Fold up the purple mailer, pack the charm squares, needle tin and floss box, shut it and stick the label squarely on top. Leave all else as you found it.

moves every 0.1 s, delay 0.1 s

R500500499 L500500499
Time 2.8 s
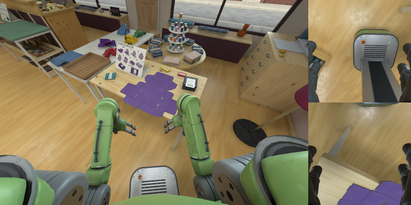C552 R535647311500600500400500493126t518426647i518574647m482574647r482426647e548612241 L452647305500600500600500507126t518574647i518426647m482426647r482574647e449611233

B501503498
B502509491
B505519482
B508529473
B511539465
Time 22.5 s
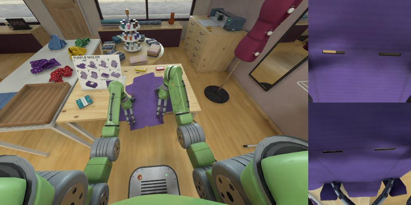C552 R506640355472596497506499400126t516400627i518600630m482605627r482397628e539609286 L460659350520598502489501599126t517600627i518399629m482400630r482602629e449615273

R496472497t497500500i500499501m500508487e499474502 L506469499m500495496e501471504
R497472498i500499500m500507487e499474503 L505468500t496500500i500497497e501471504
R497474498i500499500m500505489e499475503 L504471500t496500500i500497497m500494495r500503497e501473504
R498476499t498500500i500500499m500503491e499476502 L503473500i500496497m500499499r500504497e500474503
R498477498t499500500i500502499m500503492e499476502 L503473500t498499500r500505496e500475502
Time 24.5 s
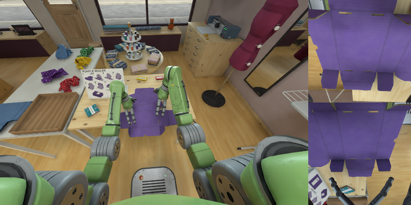C552 R505641354471596497509499400126t518399627i518601629m482598633r482397628e539609286 L461659350521598500492501600126t519601627i518397628m482399629r482601629e449614274

R521549498 L475543499502502496500
R520549498500502500500 L485544499
R519549498 L494543499
R517548498501501501500 L500540499500500502500
R511544498501501503500 L505534499500500504500
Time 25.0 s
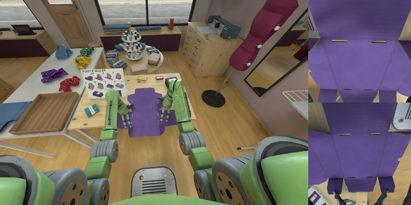C552 R515664354471596497507499400126t518399627i518601629m482598633r482397628e543621281 L452679350526597501494501600126t519601627i518397628m482399629r482601630e445623272

R506539499501501505500 L508527499500500504500
R507526500500500504500 L513515499501499503500
R511512502500499503500 L516505499501498502500
R513504503501498502500 L519500499501498501500
R510502502501498502500 L517499499500498500500
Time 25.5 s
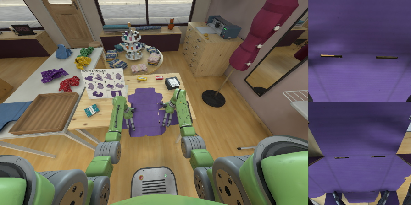C552 R520681354464593497507499400126t518399627i518601629m482598633r482397628e546627279 L458691350521598501493501600126t519601627i518397628m482399629r482601630e448627272

R496495500 L511499499
R480489498500499499500
R469488496
R466492496500500499500 L500499499
R467500496
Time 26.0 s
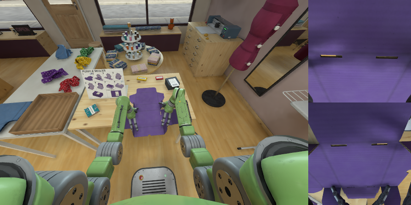C552 R514678354464593496509500400126t518399627i518601629m482598633r482397628e544626280 L461691350521598501491501600126t519601627i518397628m482399629r482601630e449627272

R469507496500500499500 Lt499500499
R475516496500500497500
R481522497501500495500i500502498
R488525498501500494500 Li500501500
R493525498501500494500t500501500i500503498
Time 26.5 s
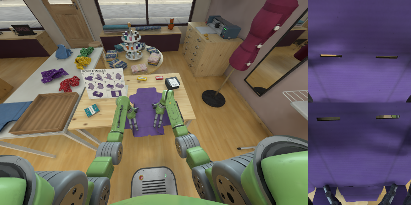C552 R501683353469595496509499400126t518399627i518601629m482598633r482397628e539628280 L461691350521598501491501600126t518600627i518397628m482399629r482601630e449627272

R497516499501500496500
Lt500502499
Li500497498
Ri500498501 Lt500502498
Ri500498502
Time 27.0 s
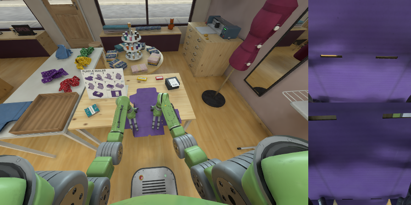C552 R499690354475597498509501400126t518400627i518605626m482598633r482397628e537628281 L462691350521598501491501600126t518601627i518400630m482399629r482601630e449627272

Ri500497502
Rt501499500 Lt500503498
Ri500497503
Ri500497502
hold
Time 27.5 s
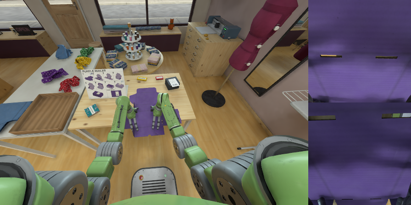C552 R499689353475597498509500400126t518398627i518604627m482598633r482397628e537628281 L462691350521598501491501600126t518601627i518398628m482399629r482601629e449627272

Ri500496503
hold
Rt500501500 Lt499502498
hold
R504494499499500503500
R509478500499500508500
R513462501499500508500i500497502 L499489499t500502497
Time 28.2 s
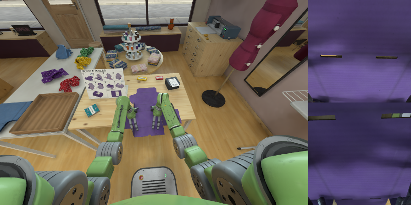C552 R499689353474597498509500400126t518399627i518602629m482598633r482397628e537628281 L462691350521598501491501600126t518601627i518398628m482399629r482601629e449627272

R517454500500500502500 L498472498501500500500t501501498
R517452500500500496500i500501499 L497458498t501501499
R515452500500500494500i500503498 L499455498
R510461500500500495500 L501454499
R505479500 L502455500
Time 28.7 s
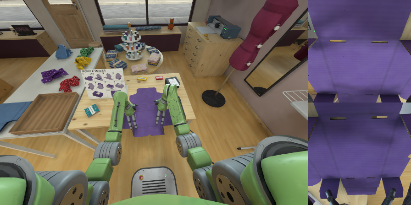C552 R506668354472596498509500400126t518400627i518600630m482598633r482397628e540623281 L461677350521598503491499600126t519601627i518398629m482399629r482601630e449623271

L502464500
L501481499
hold
hold
hold
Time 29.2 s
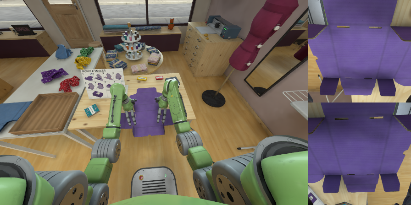C552 R508663354474597498509500400126t518400627i518602628m482598633r482397628e540621282 L461663350521598502491500600126t519601627i518398629m482399629r482601630e449617272

R500499499
hold
R501499499
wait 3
R496498498499508498500t500506506i500493504m500498500r500507504 L504499503499493502500t500494505i500507504m500507504r500493504
R492497498497515496500t500512510i500487508m500492503r500513508 L507498507497485504500t500489509i500513508m500512508r500488508
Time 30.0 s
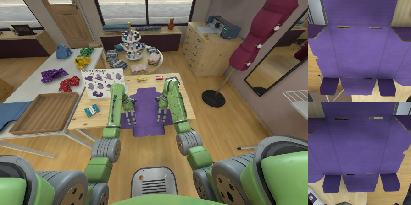C552 R508662354474597498509500400126t518400627i518602628m482598633r482397628e540621282 L461663350521598502491500600126t519601627i518398629m482399629r482601630e449617273

R490497498497518494500t500512510i500487508m500492503r500513508 L507497509497482504500t500489509i500513508m500513508r500487508
R489497498497519494500t500512509i500488508r500512508 L505497509497482504500t500488509i500512508m500512508r500488508
R489497497497519495500t500511508i500489508m500497501r500511508 L503499508498481503500t500488509i500512508m500510507r500490507
R490498497497519495500t500511507i500488508m500492505r500512508 L500500508498481502500t500489508i500512508m500512508r500488508
R492500498497518496500t500510505i500488507m500487508r500512507 L498501508499481501500t500489507i500512507m500512507r500488507
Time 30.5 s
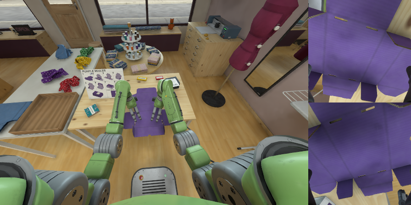C552 R503661353483598499478495403126t518416641i518586640m482589637r482414640e536620282 L464662354514599502462504592126t519585640i518415640m482415640r482585640e451614277

R493503499498519496500t500509503i500487505m500487508r500513505 L497501508499481500500t500490503i500512504m500514504r500486504
R494506499499519497500t500507501i500488502m500488505r500512502 L497502507499481500500t500491502i500512502m500514502r500486502
R494507498499519497500t500504501i500492501m500488503r500507501 L496502508499481501500t500494500i500511501m500512500r500488500
R495507498499519497500t500502500i500495500m500489501r500505500 L497502508499481501500t500497500i500512500m500511500r500489500
R495507499499519497500t500503500i500496500m500495500r500504500 L496501508499481501500t500496500i500512500m500511500r500489500
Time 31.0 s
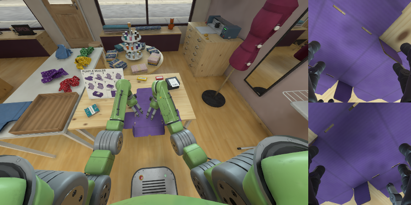C552 R500664353489599500446494416121t518430646i518567647m482571647r482433647e533622283 L462664359512599503433506574119t519569647i518434647m482436647r482564647e451612280

R495507499500519498500m500496500r500504500 L496501508500481500500t500492500i500512500m500512500r500489500
R494507499500519498500t500504500 L496501508500481500500t500489500i500512500m500512500r500489500
R495508498499520498500t500504500m500498500 L497501507499482501500t500489500i500512500m500512500r500489500
R495507499499520497500t500503501i500494501m500495501r500506501 L497501507499481501500t500491500i500512500m500512500r500489500
R495507499499519497500t500512502i500480502m500481502r500520502 L497502508499481501500t500491500i500512500m500512500r500488500
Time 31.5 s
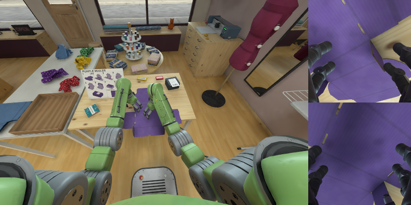C552 R497668353494600502420496440111t518435647i518563647m482563647r482437647e531624283 L460665364510599505412506547089t519557647i518452647m482453647r482548647e451610283

R495507499500519498500t500502500i500497500m500497500r500503500 L496502508499481500500t500491500i500512500m500512500r500488500
R495508499500519498500t500498499i500506499m500505499r500494499 L496501508499481500500t500490500i500512500m500512500r500488500
R494507499499519498500i500512498m500511498r500488498 L496502507499481501500t500490500i500505500m500505500r500495500
R494508498499519497500 L497501508500481501500t500490500i500505500m500505500r500495500
R495511499499519497500 L497503507500482501500t500488500i500504500r500496500
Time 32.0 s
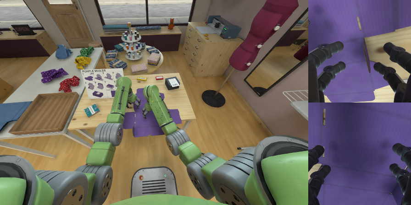C552 R494672353500600501404500470106t518437647i518560647m482560647r482440647e528625284 L458666368507600505401506515058t519542647i518468647m482469647r482532647e451607287

R497524499500514498500 L498509506500485500500t500495500i500502500m500502500r500498500
R498534499500508499500 L498517504499489500500t500491498i500515496m500514496r500485496
R500533498 L500520502t500497500i500501500m500501500r500499500
R501524499 L500520500t500494499i500507499m500506499r500493499
R501517499501500501500 L501513498t500499501i500494502m500494502r500506502
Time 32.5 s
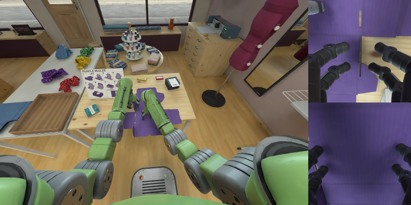C552 R493685352504600499400503491110t518437647i518563646m482563647r482437646e526627284 L457672371505600505401505491035t519529646i518478645m482478645r482522645e451607291

R501514498 Lr500504501
R502514497
Ri500500501
hold
hold
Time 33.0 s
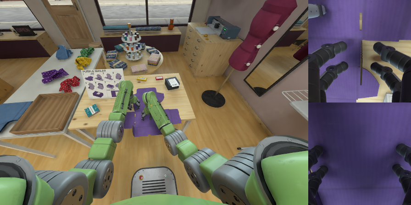C552 R492687354500600501400500491110t518437647i518563646m482563646r482437646e527628286 L457676372505600506400505492039t519528647i518473647m482473647r482527647e451609292

Rt500501500m500500501r500500501
Ri500500502
L500500501
hold
R501514497i500501501 L499501502
hold
Rr500501501 L499500501
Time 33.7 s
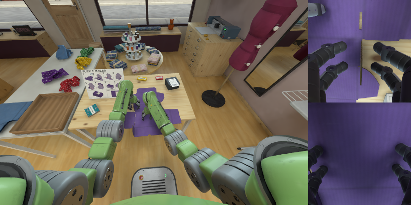C552 R492687354500600501400500491109t519437646i518562647m482562647r482437647e527628286 L457676373505600506400505492040t519528647i518472647m482473647r482527647e451609292

hold
Lm500509502r500491502
Rm500501500 Lm500518495r500482495
Ri500502501 Lm500518495r500482495
Lm500517494r500483494
Ri500503500r500502500 Lm500516492r500484492
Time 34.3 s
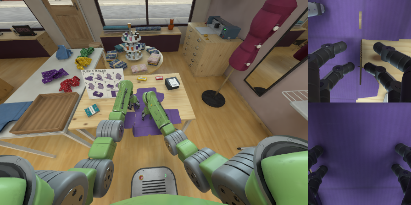C552 R492687354500600501400500491109t519437646i518562647m482562647r482436647e527628286 L456676373505600506400505492040t519528647i518472647m482487644r482513644e451609293

Lm500516492r500484492
R502514497 Lm500516491r500484491
Rr500502501 Lm500516491r500484491
hold
Ri500503500r500502501
Rm500500499
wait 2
Rt500499500 L501498494
Rm500500501 L501496487500499500500
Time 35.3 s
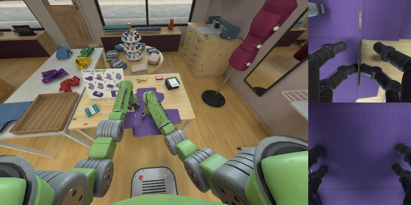C552 R492687354500600500400500491109t519437646i518563646m482563646r482437646e527628286 L456676373505600506400505492040t519528647i518472647m482493642r482507642e451609293

Ri500504501 L501496483
L501498482
Rm500499500r500503501 L502501481
L501503481
Rt500501500e498501498 L501505481e500511483
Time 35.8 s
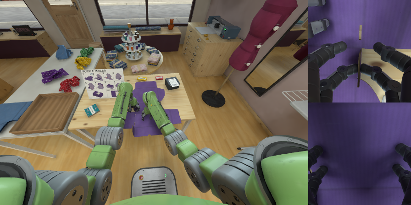C552 R492687354500600500400500491110t519437646i518563647m482564647r482437646e527628285 L457674365505600507401505491040t519528647i518472647m482493642r482507642e451612284

Rr500502502 L501507481
L501510482
L501512483
Ri500504500 L501514484
L501516485
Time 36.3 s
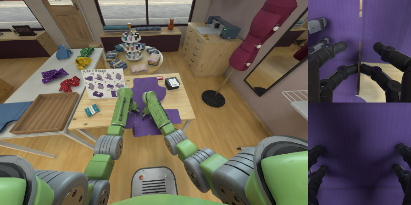C552 R492687354500600500400500491109t519437646i518563647m482563647r482437647e527628286 L458677357505600507401505491040t519528647i518472647m482493642r482507641e451616276

L501518487
L501519489
Rr500502500 L501520492498500501500
Ri500504499 L500520496498500503500
L499519499499500504500
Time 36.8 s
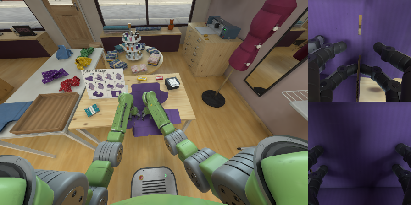C552 R492687355500600501400500491109t519438646i518563647m482563647r482437647e527628286 L459683352504600507401505491040t519528647i518472647m482493641r482506641e451620271

L500517501499500503500
L500515501498500502500
hold
hold
hold
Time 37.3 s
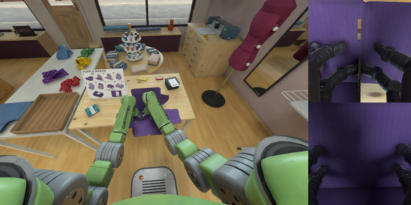C552 R492687355500600501400500491110t519438646i518564646m482563646r482438647e526628287 L458686352499600507400500491040t519528647i518472647m482494639r482507639e452621271

R501492494502500499500r500501500
R501472488506500500500i500503500
R498463476512500501500i500499501r500499500
R497472459514500501500i500497501
R497482447515500501500
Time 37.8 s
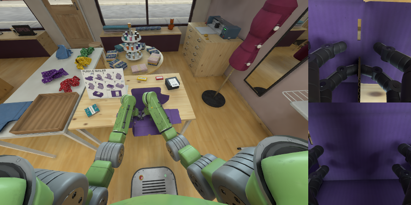C552 R492678349499600510400500492112t519438646i518566646m482563646r482438647e530631277 L459686351500600507400500491039t519528647i518473647m482494639r482507639e452621270

R496487444515499501500i500498500
R496491443515499501500
R495495445516500501500m500501500
R494506451518500501500
R492518459519500501500
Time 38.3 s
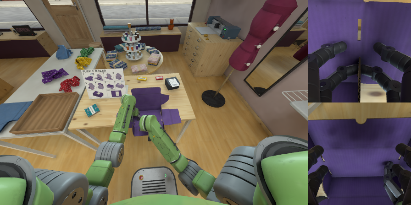C552 R490671322497593537400500491109t519437646i518563647m482562647r482437647e544639249 L459686352500600507400500491039t518528647i518473647m482494640r482507639e452621271

R490529466519500502500
R489535473518499502500
R491539482513499502500
R494540490508499501500
R497537499504499501500
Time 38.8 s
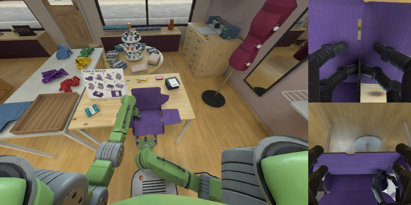C552 R486685307495577564400500492109t519438646i518563647m482563647r482437647e560642240 L459686352500600507400500491039t518528647i518473647m482494640r482507639e452621271

R499532505
R499521513
R498508519
R498497519
R499488516500500500500
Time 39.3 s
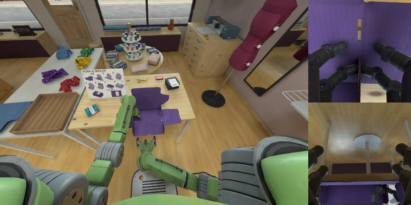C552 R485698311494574567400500491109t519438646i518563647m482563647r482437647e559643240 L459686352500600507400500491039t518528647i518473647m482494640r482507639e452621271

R499482509
R499478505
R498477506
R498477508
R498477511
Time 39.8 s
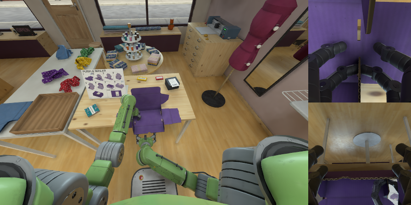C552 R484690315494574567400500491109t519438646i518563647m482563647r482437647e557643240 L459686352500600507400500491039t519528647i518473647m482494640r482507640e452621271

R498478514
R498481516
R498484519 L499511496497500500500
R498488521 L499503498492500500500
R498491521 L499495499487500500500
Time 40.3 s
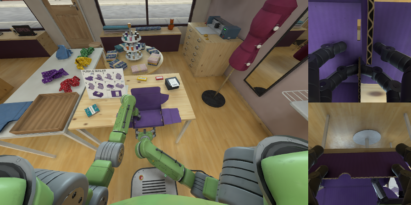C552 R484680322494575566400500491109t519438646i518563647m482562647r482437647e553642241 L459686352500600507400501491039t519528647i518472647m482494640r482507640e452621271

R498495514m500501500 L499494499
L500497498495500499500
hold
R501500498
L500501497
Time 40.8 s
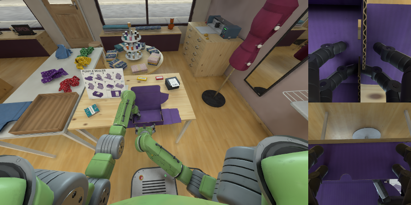C552 R483677326494574567400500491109t519438646i518563647m482563647r482437647e550642242 L459684351501600495400500490040t519528647i518472647m482493641r482507641e452616276

Lt500491500i500508500
Lt500482500i500515497
Lt500482499i500518495
R500502499 Lt500487499i500517494
Li500517493
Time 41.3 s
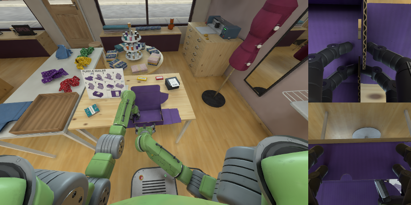C552 R483677327493574567400500490109t519438646i518563647m482564647r482437647e550642242 L459684351501600495400500490012t519513647i518485645m482493641r482507641e452616277

Li500516491
Lt500496498i500516491
Rm500499500 Lt500493497i500515491
hold
hold
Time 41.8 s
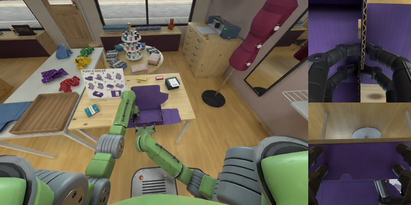C552 R483677327493574567400500490109t519438646i518563647m482563647r482437647e550642242 L459684351501600495400500490000t519510647i518496640m482493641r482507641e452616277

R505505489492500499500t500505500i500495500m500494500r500505500 L500505497503500501500t500493497
R511508481484500499500t500511500i500489500m500489500r500511500 L500508497506500501500t500490496
R518507484480499501500t500511500i500488500m500487500r500511500 L501509497508500501500t499487494
R523503494479498502500t500508500i500488500m500487500r500511500 L501510496508500500500t499484493
R526501501479498503500t500504500i500488500m500487500r500511500 L501512496507501500500t499482492
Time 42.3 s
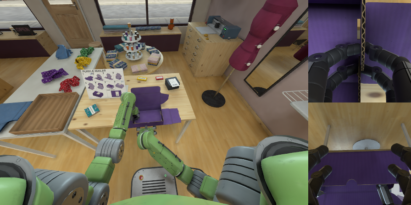C552 R487680322493584553401498490091t519447646i518554647m482554646r482446647e551642242 L459685351500600503400500490000t518509647i518496640m482493641r482507641e452619273

R526500504479498503500t500504500i500488500m500488500r500512500 L500514496507501501500t500480491
R527501504479498503500t500505500i500495500m500495500r500510500
R530501505480499504500t500508500i500495500m500496500r500505500
R536501507481499505500t500509500r500503500 Lt501500500
R543501509481499507500t500501500i500492499m500492499r500507499 Lt501501500
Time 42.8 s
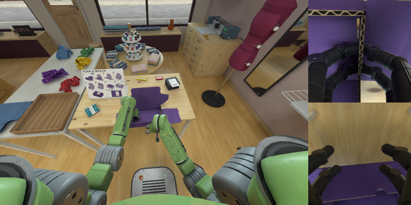C552 R501680323485597520402487488070t518455646i518541647m482540646r482460647e547640247 L459686352498599513400500491000t518506646i518493640m482493641r482507641e452622268

R549500510481499508500t500512498i500476495m500477495r500524495
R554500511483500509500t500503500i500497500m500497500r500503500 Lt501497498
R556499512487500511500i500506501m500507501r500493501 Lt501493497
R557498512492500512500t500497501 Lt500489496
R555497512500500513500m500507501
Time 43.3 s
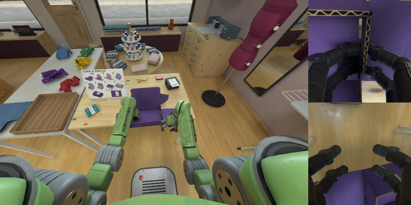C552 R528680327466593490407465494054t518463646i518534646m482534646r482466646e549636260 L459686351498599513400500491000t519510646i518497638m482494641r482507641e452622267

R552498511506501513500t500499500
R538510508506501509500
R522523506503500504500
R508528507501500501500
R502524509
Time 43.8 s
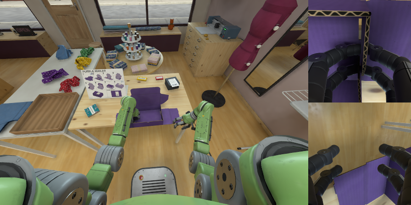C552 R547683332450586495414450492059t518462647i518537646m482538647r482462647e553636263 L458686352498599513400499491000t519510646i518496639m482493641r482507641e452622267

R497514513
R494505517
R492496515
R493489511
R495481505
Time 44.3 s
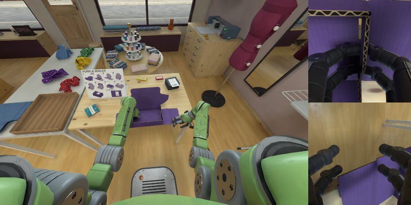C552 R546689339450586495414450492059t518462647i518537646m482538647r482462647e555636269 L459686351498599513400499491000t519510646i518496639m482493641r482507641e452622267

R496474502
R492467501500500498500
R488462502500500497500
R482462501500500496500r500501500
R476463499500499495500
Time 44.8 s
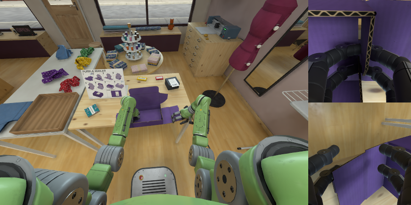C552 R543675340452588496413452492059t518462647i518537646m482538647r482461647e554633270 L458686351498599513400499491000t519510646i518497638m482494641r482507641e452622267

R470467498500499494500e490484499 Le500504499
R467472497500499495500r500503500
R463477497500500496500
R461481496500500496500r500504500
R459485497
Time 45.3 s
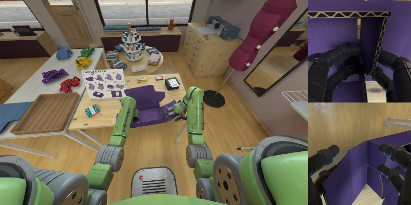C552 R529660340461592496408461492059t518462646i518537646m482538647r482460647e549628270 L458687352498599513400499491000t519510646i518497638m482494640r482508641e452623267

R458491496r500505500
R458498496
R459502497
R462507498r500504500
R466511498500500500500
